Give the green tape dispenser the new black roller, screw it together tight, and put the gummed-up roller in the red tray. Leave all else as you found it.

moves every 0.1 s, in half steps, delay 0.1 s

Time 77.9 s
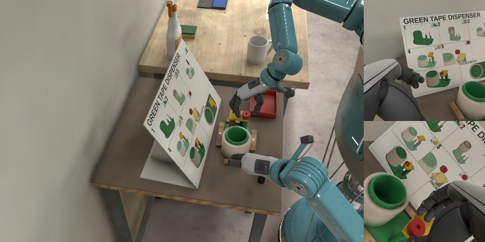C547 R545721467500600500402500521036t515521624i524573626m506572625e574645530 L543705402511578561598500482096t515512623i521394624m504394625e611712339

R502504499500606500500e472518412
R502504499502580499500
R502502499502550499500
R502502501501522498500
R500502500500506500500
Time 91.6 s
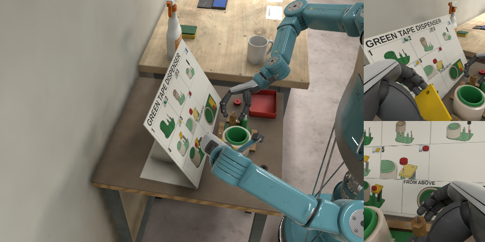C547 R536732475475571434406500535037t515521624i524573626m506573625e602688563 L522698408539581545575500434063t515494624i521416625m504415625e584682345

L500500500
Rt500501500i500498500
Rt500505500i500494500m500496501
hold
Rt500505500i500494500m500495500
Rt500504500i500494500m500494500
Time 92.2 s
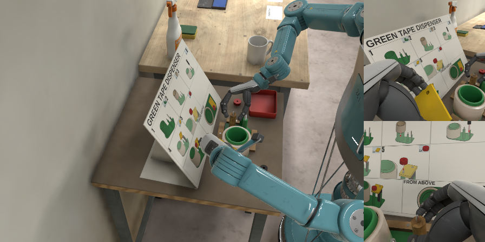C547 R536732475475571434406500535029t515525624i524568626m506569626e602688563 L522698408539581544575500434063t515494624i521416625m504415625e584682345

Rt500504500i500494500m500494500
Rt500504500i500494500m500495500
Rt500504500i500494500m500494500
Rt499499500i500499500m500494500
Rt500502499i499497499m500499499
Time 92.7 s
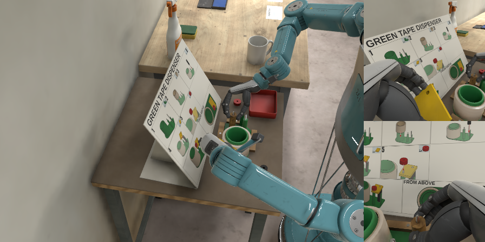C547 R536732475475571434406500535018t516529625i525561626m506562626e602688563 L522698408539581544575500434063t515494624i521416625m504415625e584682345

Rt500508498i499495498m500498498
Rt501514496i499493497m500496497
Rt501514496i498493497m499494497
R502492501i498492498
R502480501
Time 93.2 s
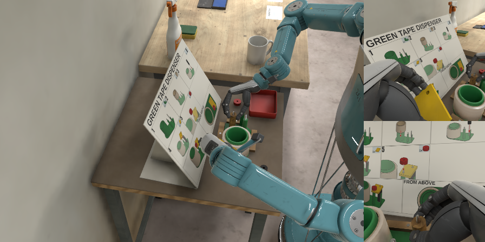C547 R536732475475571434406500535015t515530624i524560625m506562625e602688563 L522698408539581544575500434063t515494624i521416625m504415625e584682345

R500458500m500494498e494476506
R500436500e491464508
R500420500e491458508
R500412500e491458508
R505414504500492500500e504454516
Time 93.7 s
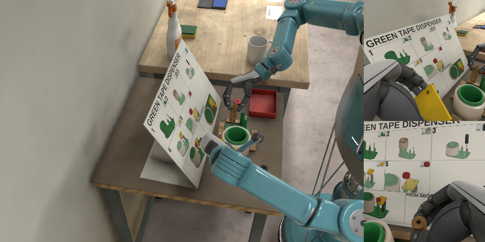C547 R536717475475571434407500536015t515530624i524559626m506562625e600679565 L522698408539581544575500434063t515494624i521416625m504415625e584682345

R511422512500480500500e520448525
R521448521501462498500
R531486530501444498500
R532506531498442499500
R527512529498450501500
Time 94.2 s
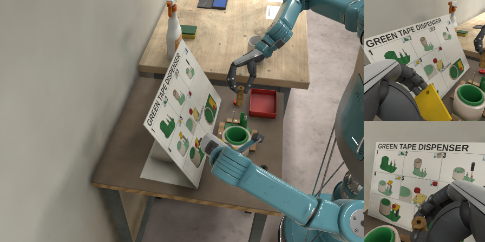C547 R542705479497571430400501505015t515530624i524559626m506561625e611668573 L522698408539581544575500434063t515494624i521416625m504415625e584682345

R523514526500454500500
R522514523500456500500
R525516522500454500500
R527516523500452500500
R530518524500444500500
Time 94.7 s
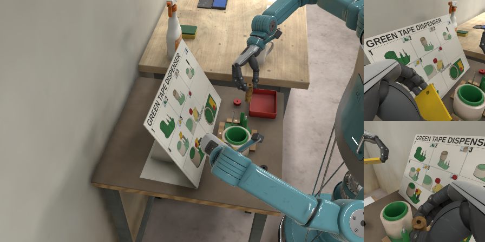C547 R550709486526571435407501464015t515530624i524559626m506561625e614668574 L522698408539581544575500434063t515494624i521416625m504415625e584682345

R536520526498436499500
R540520527498432499500
R539522529500432500500
R539522529500432500500
R540524527501434498500
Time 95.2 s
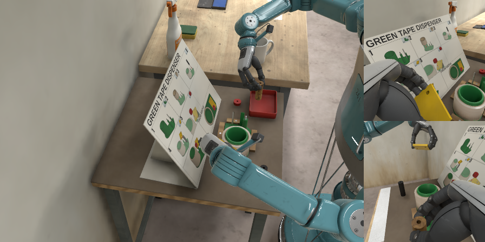C547 R561714494557571458441500419015t515530624i524559626m506561625e606674570 L522698408539581544575500434063t515494624i521416625m504415625e584682345

R537534524502440499500
R532544520502448501500
R521542513502466501500
R509532505 Lt500483499i499511500m501507499
R504518501500496500500
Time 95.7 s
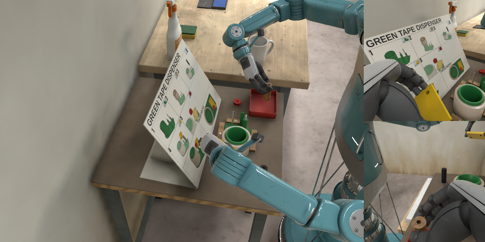C547 R569723500569571486480500402015t515530624i524559626m506561625e599679564 L522698408539581544575500434063t515494624i521416625m504415625e584682345

hold
hold
R498500499502500501500
hold
R500500500
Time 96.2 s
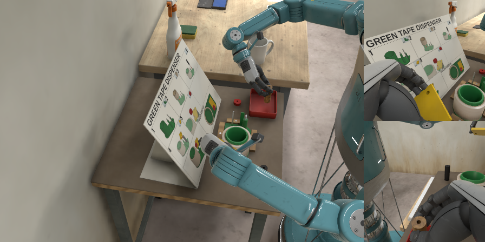C547 R569724500569571487481500402015t515530624i524559626m506561625e599679563 L522698408539581544575500434063t515494624i521416626m505415625e584682345

R500506500
R500512500t503512497
R498522499
R498526499
R498526499
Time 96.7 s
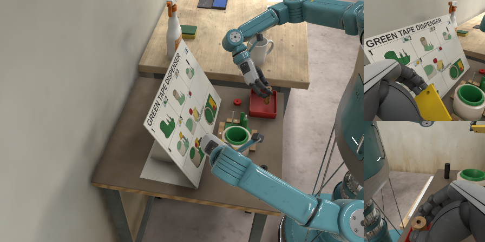C547 R569728500569571487481500402015t516530624i524559626m506561625e599681563 L522698408539581544575500434063t515494624i521416626m505415625e584682345

R501522498
R500516500
R500510500
R500506500
hold
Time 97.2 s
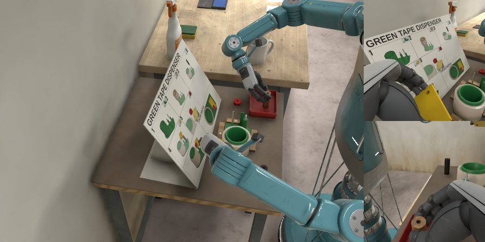C547 R569732500569571487481500402015t516530624i524559626m506561625e598683562 L522698408539581544575500434063t515494624i521416626m505415625e584682345

hold
hold
Rt500507499i499496499m500497499
Rt500501500i500499500m500499500
Rt500499500i500501500m500501500
Rt500499500i500502500m500502500
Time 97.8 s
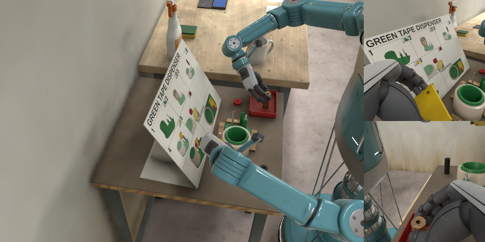C547 R569732500569571487481500402017t516529625i524560626m506561625e598683562 L522698408539581544575500434063t515494624i521416626m505415625e584682345

Rt500499500i500502500m500503500
Rt500498500i500503500m500503500
Rt500493500i500510500m500508500
Rt500489500i500513499m500511500
Rt500492500
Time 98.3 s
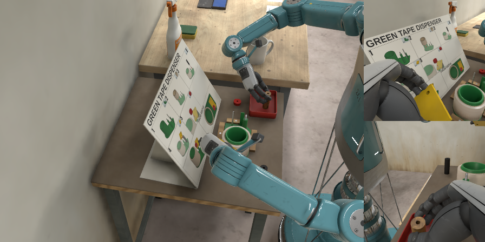C547 R569732500569571487481500402030t516523625i524568626m506568625e598683562 L522698408539581544575500434063t515494624i521416626m505415625e584682345

Rt499497500
hold
hold
R498496501
R491488502
R482474499500502500500 Lt502483499m499507499
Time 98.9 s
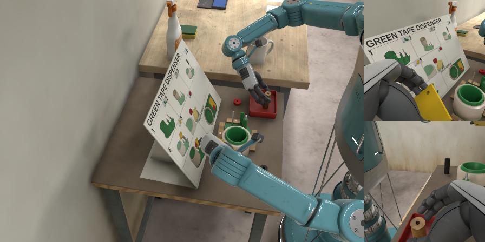C547 R568732500569571487481500402042t515518625i524575625m506575625e598682562 L522698408539581544575500434063t515494624i521416626m505415625e584682345

R471456493500506500500
R467448477500518500500
R473456446500536500500e505480510
R483468419500552500500e517482520
R491480405500560500500e525488522
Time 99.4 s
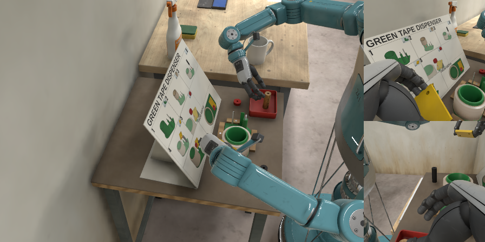C547 R561721492566571474463500407042t515518625i524576625m506575625e598678563 L522698408539581544575500434063t516494624i521416626m503416625e584681345

R495488400500564500500e521490519
R496494396500566500500
R497496405498562501500 Lt500483499m501506499
R498496424498548501500e485468495
R501498442498536501500e478470489
